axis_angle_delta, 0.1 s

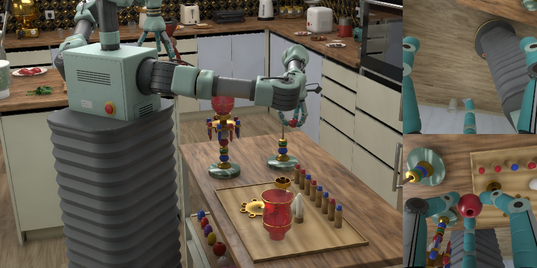R 451 -469 240, 0 0 -100, -98 -19 0, 33, tips 0 -25 146, 21 12 146, -22 12 146. L 432 135 448, 0 0 -100, 0 -100 0, 142, tips 0 82 147, 71 -41 147, -71 -41 147. Base. Camera -1266 -1237 883, 77 53 -34, 55 -83 -4

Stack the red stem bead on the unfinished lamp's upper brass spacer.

right position: 5.1 4.1 2.2; rotation: -0.43 -0.83 0.35 0.1; gripper: 1.9; thumb: 0.0 0.7 -0.2; index: -0.8 -0.4 -0.3; middle: 0.9 -0.6 -0.4
left position: 0.0 0.0 0.0; rotation: -0.94 -0.32 0.09 0.1
base: 0.0 0.0 0.0
